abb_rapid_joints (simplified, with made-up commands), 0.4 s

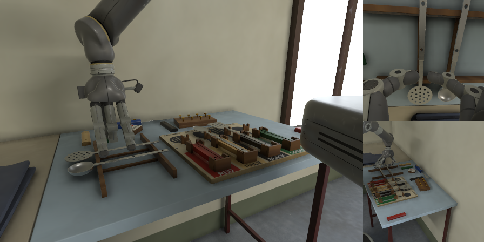R joints -49 49 17 79 -32 67 -154, 374 554 56, -5 -3 -100, -92 -40 6, 14, tips 0 -20 158, 30 124 157, 0 17 161, -30 120 161. Torso joints 718. Camera -166 371 248, 97 -2 -26, -3 -100 -2
MoveAbsJ [-48.8,48.9,17.2,79.0,-31.9,67.3,-153.6], v10, fine, tool0;
g_MoveTo 13.9;
Set_thumb [0.0,-19.9,158.2];
Set_index [30.3,124.3,157.2];
Set_middle [0.0,17.3,160.5];
Set_ring [-30.3,120.0,161.1];
Set_torso [717.7];

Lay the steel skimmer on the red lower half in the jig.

MoveAbsJ [-49.3,50.0,17.4,78.1,-32.0,66.2,-153.2], v40, fine, tool0;
g_MoveTo 14.0;
Set_thumb [0.0,-19.7,158.2];
Set_index [30.3,123.7,157.9];
Set_middle [0.0,17.2,160.6];
Set_ring [-30.3,125.0,157.1];
